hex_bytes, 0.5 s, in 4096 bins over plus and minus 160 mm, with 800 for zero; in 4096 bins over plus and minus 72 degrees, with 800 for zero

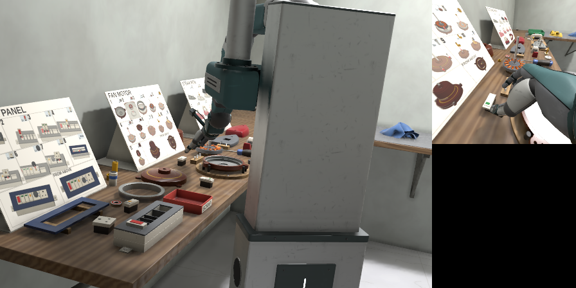R -50 432 1817, -58 78 23, 37 0 93, 33, tips 15 14 125, 15 80 125, 7 44 74. Base. Camera 504, 2 22 98, 100 -10 0

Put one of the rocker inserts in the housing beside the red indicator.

82D7FB9D38168007E6A80800800800800800800800800800800800800
